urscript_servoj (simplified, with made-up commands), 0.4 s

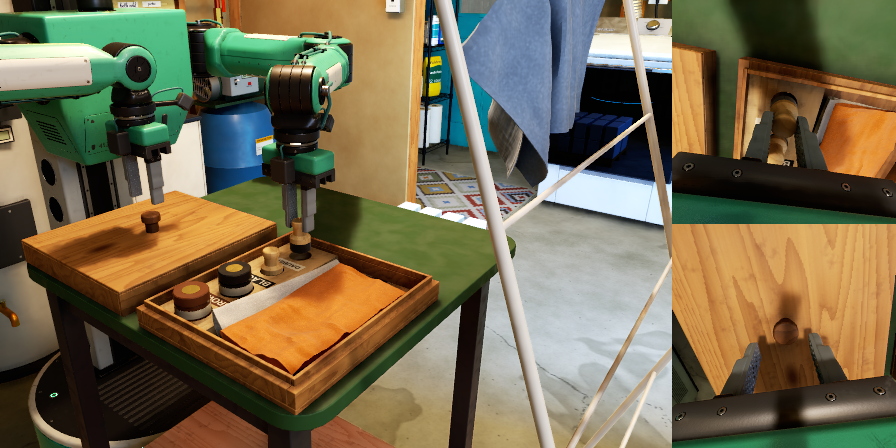R joints 101 49 -96 131 -84 87 -8, 420 -174 111, 1 1 -100, 100 0 1, 52. L joints 90 3 -89 65 89 -91 -28, 669 -63 85, 0 0 -100, 100 1 0, 24. Torso joints 548. Base. Camera 1243 -689 435, -58 72 -39, 78 62 -1
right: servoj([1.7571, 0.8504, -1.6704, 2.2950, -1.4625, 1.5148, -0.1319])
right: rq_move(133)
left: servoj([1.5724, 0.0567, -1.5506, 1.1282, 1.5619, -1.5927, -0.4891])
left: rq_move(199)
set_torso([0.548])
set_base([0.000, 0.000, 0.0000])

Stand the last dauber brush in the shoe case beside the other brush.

left: servoj([1.5666, 0.0542, -1.5671, 1.1268, 1.5637, -1.5751, -0.4878])
left: rq_move(255)
set_base([0.000, 0.000, 0.0004])
